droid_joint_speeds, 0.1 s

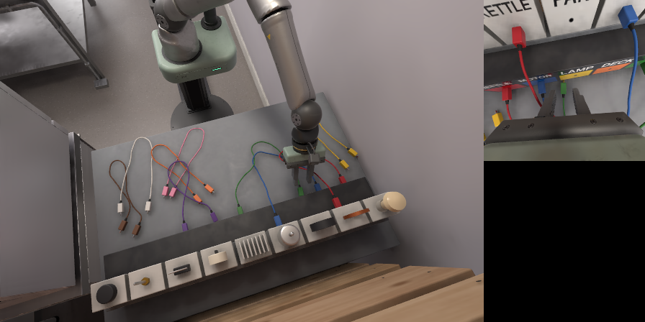R joints -44 49 -30 80 10 28 27, 710 250 71, 53 -6 -85, -10 -99 0, 32. Torso joints 469. Camera 873 6 804, -35 10 -93, 29 96 0

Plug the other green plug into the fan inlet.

[0.00, 0.00, 0.00, 0.02, 0.00, -0.02, 0.00, 0.71, 0.000]
